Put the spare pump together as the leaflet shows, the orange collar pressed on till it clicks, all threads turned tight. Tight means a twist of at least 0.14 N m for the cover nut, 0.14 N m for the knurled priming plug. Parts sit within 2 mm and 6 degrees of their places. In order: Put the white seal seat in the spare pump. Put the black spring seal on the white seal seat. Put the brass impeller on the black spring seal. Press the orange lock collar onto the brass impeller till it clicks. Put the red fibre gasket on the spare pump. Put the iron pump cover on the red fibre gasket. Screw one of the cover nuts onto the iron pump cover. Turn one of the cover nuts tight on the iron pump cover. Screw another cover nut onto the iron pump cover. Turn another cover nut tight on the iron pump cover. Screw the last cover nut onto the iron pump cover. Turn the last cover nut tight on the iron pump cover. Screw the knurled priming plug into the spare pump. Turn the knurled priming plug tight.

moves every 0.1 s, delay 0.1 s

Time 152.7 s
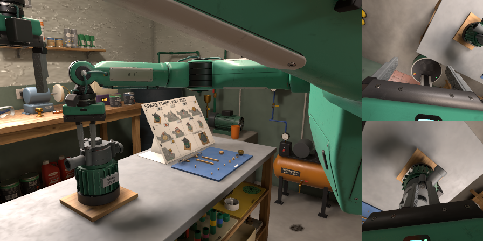C512 R431562434500600501408500460021e517509469 L427514362500600500534500594110e469471278

R501499500500447500500
R502499501501447500500
R502499500501447501500
R502499500500447501500
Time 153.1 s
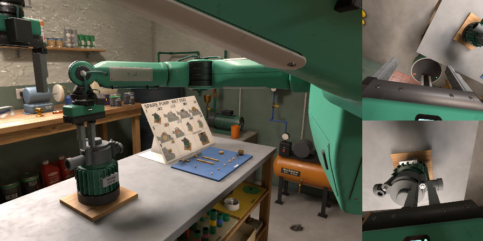C512 R431562434500600501465501406021e517509469 L427514362500600500534500594110e469471278

R501499500500447500500
R501499500500447500500
R501499500500447500500
R502499500500447500500
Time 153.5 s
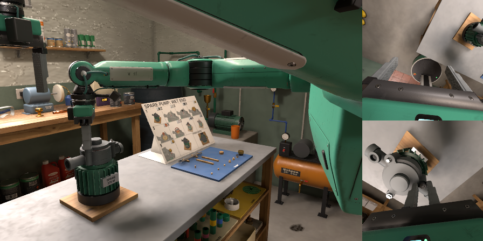C512 R430562434500600500543500410021e517508469 L427514362500600500534500594110e469471278

R502499500501447501500
R502499500501447501500
R501499500500447500500
R501499500500447500500
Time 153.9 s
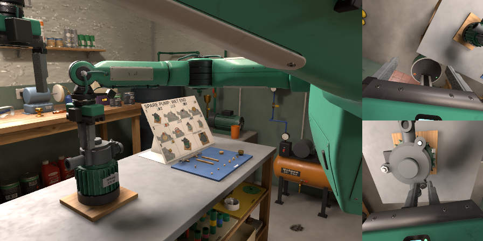C512 R431562434500600501595500469021e517508469 L427514362500600500534500594110e469471278

R501499500500447500500
R502499500500447500500
R502499500500447501500
R502499500501447501500
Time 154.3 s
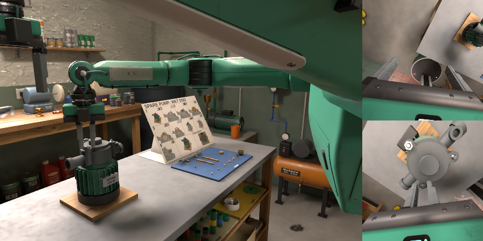C512 R431562434500600500588500547021e517507469 L427514362500600500534500594110e469471278

R501499501501447500500
R501499500500451500500
R501499500500469500500
R502499500500489500479
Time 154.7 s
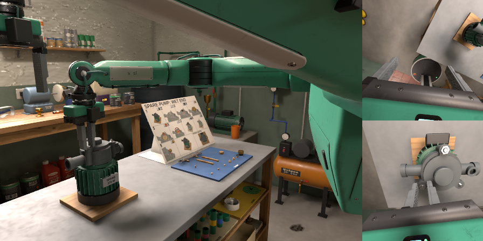C512 R430562434500600500533500594021e517507469 L427514362500600500534500594110e469471278

R502498500500500500500
R502498500500507500500
R502498500500524500500
R502498500500540500500
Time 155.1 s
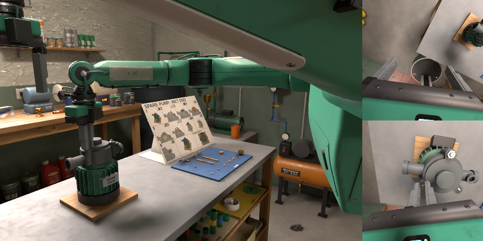C512 R430562434500600501538499592012e517507469 L427515362501600500534500594110e469471278

R502499500500550500500
R501499500499553500500
R501499500499552500500
R501498500499554500500
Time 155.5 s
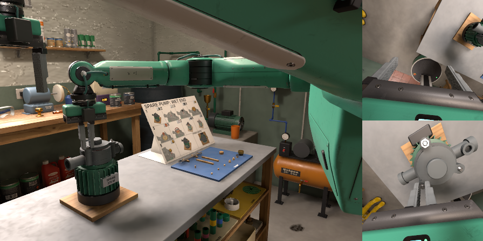C512 R431562434500600501591500542012e517508468 L427514362500600500534500594110e469471278

R501498500499553500500
R501498500500553500500
R501498500500553500500
R501498500500553500500
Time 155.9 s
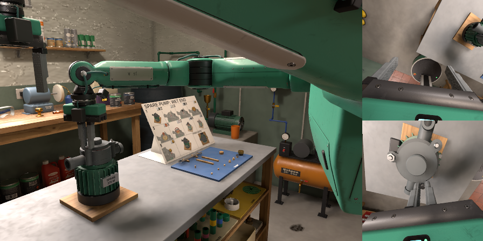C512 R431562434500600501593500464012e517508468 L427514362500600500534500594110e469471278

R501498500500554500500
R501499500499553501500
R501499500499553501500
R501499500500553500500
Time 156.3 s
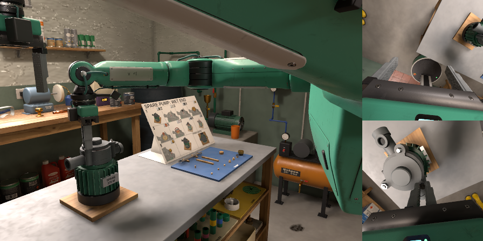C512 R431562434500600500538500407012e517508469 L427514362500600500534500594110e469471278

R501498500500554500500
R501498500499554500500
R501498500499554500500
R501498501499554500500
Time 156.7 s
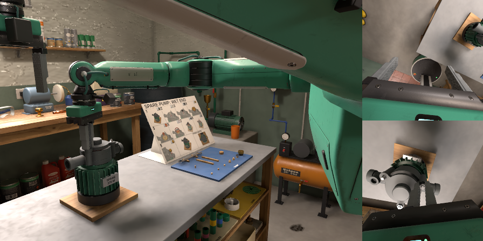C512 R431562434500600501459501409012e517509469 L427514362500600500534500594110e469471278

R501498501499553500500
R501499501500553500500
R501499501500550500500
R501499501500544500500
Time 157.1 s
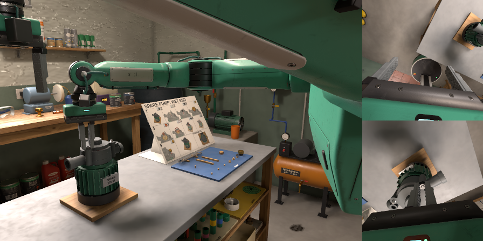C512 R431562434500600501406500465012e517509469 L427514362500600500534500594110e469471278

R501499501500536500500
R501498501500528500500
R501498501500518500500
R501498501500510500500
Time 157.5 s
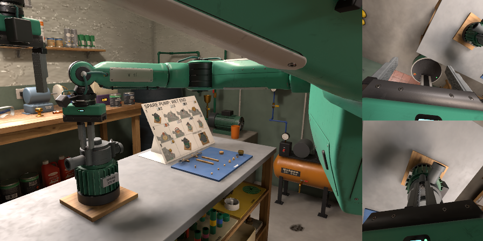C512 R431562434500600501401500512012e517510468 L427514361500600500534500594110e469471278

R501498501500507501500
R501498501500506501500
R501498501500506500500
R501498501500505500500
